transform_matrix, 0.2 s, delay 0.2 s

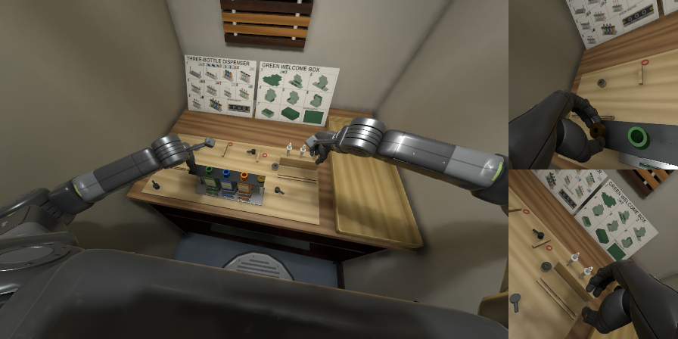R 466 -148 228, 0 0 -100, 98 20 0, 24, tips 14 28 124, 24 66 125, 6 67 125, -10 41 66, -22 39 59. L 410 305 166, 0 0 -100, -85 -53 0, 20, tips 16 -29 124, 24 -64 125, 7 -65 125, -10 -43 56, -22 -41 51. Base. Camera 64 11 690, 56 8 -82, 15 -99 0
right matrix: -0.203 0.979 0.001 0.466 0.979 0.203 -0.004 -0.148 -0.004 0.000 -1.000 0.228; gripper: 0.024; thumb: 0.014 0.028 0.124; index: 0.024 0.066 0.125; middle: 0.006 0.067 0.125; ring: -0.010 0.041 0.066; little: -0.022 0.039 0.059
left matrix: 0.526 -0.851 0.001 0.410 -0.851 -0.526 0.000 0.305 0.000 -0.001 -1.000 0.166; gripper: 0.020; thumb: 0.016 -0.029 0.124; index: 0.024 -0.064 0.125; middle: 0.007 -0.065 0.125; ring: -0.010 -0.043 0.056; little: -0.022 -0.041 0.051
base: 0.000 0.000 0.000

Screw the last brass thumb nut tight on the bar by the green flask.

right matrix: -0.203 0.979 0.002 0.466 0.979 0.203 -0.004 -0.148 -0.004 0.001 -1.000 0.228; little: -0.021 0.039 0.059
left matrix: 0.525 -0.851 0.001 0.409 -0.851 -0.525 -0.008 0.304 0.007 0.004 -1.000 0.161; gripper: 0.005; thumb: 0.016 -0.039 0.122; index: 0.023 -0.060 0.124; middle: 0.006 -0.060 0.123; ring: -0.011 -0.044 0.055; little: -0.021 -0.041 0.051
